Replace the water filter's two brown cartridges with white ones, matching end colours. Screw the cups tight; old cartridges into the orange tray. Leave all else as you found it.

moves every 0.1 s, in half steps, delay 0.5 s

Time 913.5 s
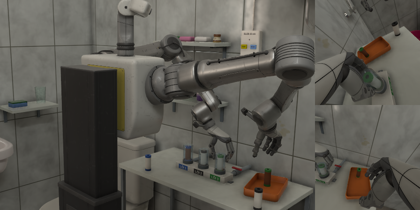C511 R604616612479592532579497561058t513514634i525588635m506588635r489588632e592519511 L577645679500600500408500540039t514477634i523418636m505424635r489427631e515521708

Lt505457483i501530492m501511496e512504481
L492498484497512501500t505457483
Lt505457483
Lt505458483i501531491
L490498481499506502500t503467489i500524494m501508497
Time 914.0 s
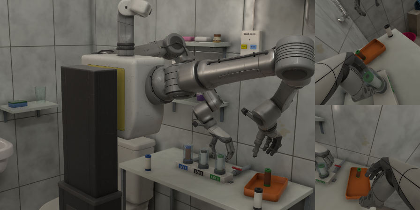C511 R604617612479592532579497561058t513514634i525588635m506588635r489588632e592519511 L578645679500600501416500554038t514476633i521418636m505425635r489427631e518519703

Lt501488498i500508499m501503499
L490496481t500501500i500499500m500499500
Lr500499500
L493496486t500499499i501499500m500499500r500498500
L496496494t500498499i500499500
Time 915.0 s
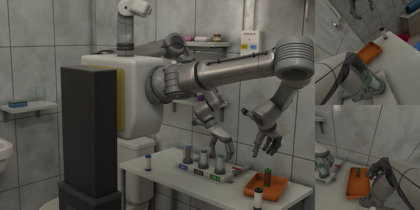C511 R604616612479592532579497561058t513514634i525588635m506588635r489588632e592519510 L577644677500600500420500560046t514480634i522416636m503420636r489426631e519519701

L471436529t499508500i501491499m501491500r500490500
L446458554i501495500
L430480571498502499500i501499500r500497500
L425494578i501502500
L424500575500502500500i500503500
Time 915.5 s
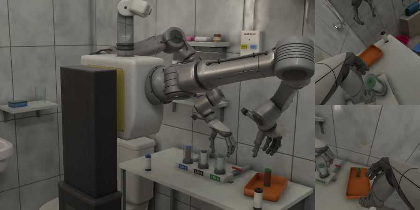C511 R604616612479592532579497561058t513514634i525588635m506588635r489588632e592519511 L577635677500600500420500560066t512489633i523405635m506409635r489411631e518512699

L425500573i500503500
L425500573501502503500i500503500
L428502570
L440520558499502502500
L455542542
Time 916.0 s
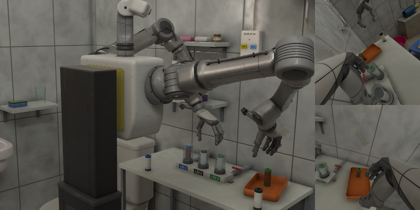C511 R604616612479592532579497561058t513514634i525588635m506588635r489588632e593519511 L562628693501600500421501561077t511495633i525400635m507403635r489403631e506502710

L476558523
L493560508
L498550499
L496536498
L496518498501500498500
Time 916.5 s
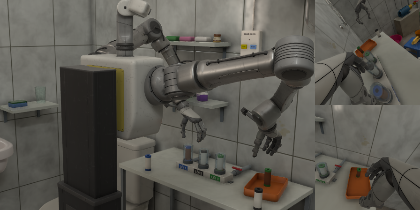C511 R604616612479592532579497561058t513514634i525588635m506588635r489588632e592519511 L544632711500600499422500562076t511495633i525403635m507403635r489403631e491505725

hold
hold
hold
Lt501497500i500504500m500502500r500502500
Lt501493500i500507500m500505500r500505500
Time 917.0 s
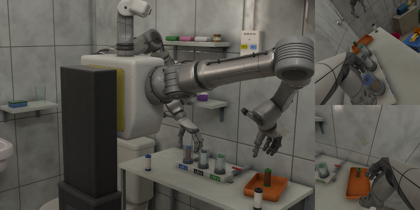C511 R604616612479592532579497561058t513514634i525588635m506588635r489588632e592519511 L543644712499600500422500562076t511495633i525403635m507403635r489403631e492515728

L497500501t502490500i500510500m500509500r500509500
L497500501500498500500t502489501i500511501m500511501r500510500
Lt502489501i500511501m500511501r500511500
Lt502490500i500511500m500511500r500511500
Lt501495500m500511500r500511500
L496498498500498500500t500495499m500502499r500507500
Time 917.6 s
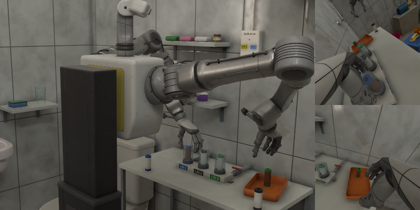C511 R604616612479592532579497561058t513514634i525588635m506588635r489588632e592519511 L543644712500600500422500562068t512491633i525408635m507406635r489406631e492516729

Lt502476495i498515497m500505498
Lt504459487i498523493m500509496
Lt505455484i497526492m500512496
L498498499500498500500t505454483i497529491m500515496
L498496499500488500500t505455483i497530491r500503500
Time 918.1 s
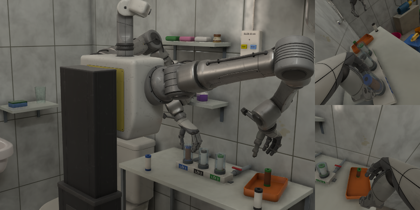C511 R604616612479592532579497561058t513514634i525588635m506588635r489588632e592519511 L543644712500600500421500561045t513482634i525420636m506420636r489423631e492516729

L498496499501476498500t505455483
L499498497501460498500t505455482m499515495
L499498497501442498500t505455482
L498500495498424499500t505454482i495528491
L498500495498412499500t506453482e361624577
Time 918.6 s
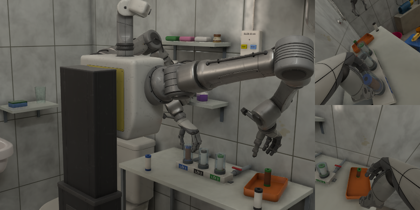C511 R604616612479592532579497561058t513514634i525588635m506588635r489588632e592519511 L543644712499600500420500560042t514479634i525421636m507420635r489425631e491516729

L497498497500402500500t506453482m500513496
L496498498501396498500t505454482e446620521
L499498497501394498500t505454483
L502498496501394498500t505455483m500515495e552558483
L502498496501394498500t505455483
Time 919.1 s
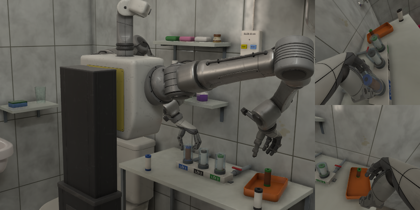C511 R604616612479592532579497561058t513514634i525588635m506588635r489588632e592519511 L543645712499600500401499515041t514480634i527423636m506422635r489428631e476523740

L501498498503396499500t505455483
L501498498502396501500t505455484m500514496
L501498498502396501500t505456484
L501498498500396500500t505456484e566542460
L501498498500396500500t505456484i495528491e572506460
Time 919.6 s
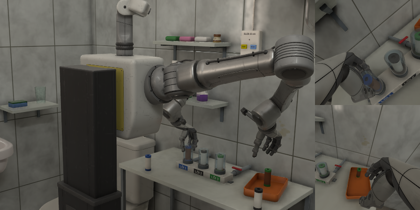C511 R604616612479592532579497561058t513514634i525588635m506588635r489588632e593519511 L543644712500600499429499430042t514479634i527422636m506421635r489428631e466549745

L501498498502410501500t505456484e571476464
L501498498502426501500t505456484e560468468
L500498500500454500500t505456484
Lt505457484e517492490
L500498500t505457484m500515495
